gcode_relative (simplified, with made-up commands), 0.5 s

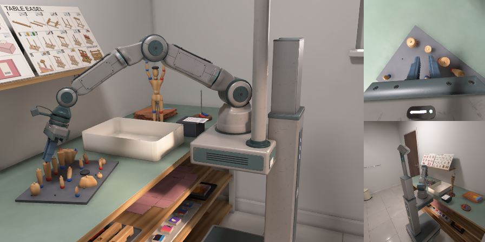R 572 537 120, 21 37 -90, 87 -50 -1, 18. Base. Camera -361 1367 564, 42 -86 -27, -90 -43 -3

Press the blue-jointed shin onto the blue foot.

G91 G1 X18.2 Y19.7 Z-14.2
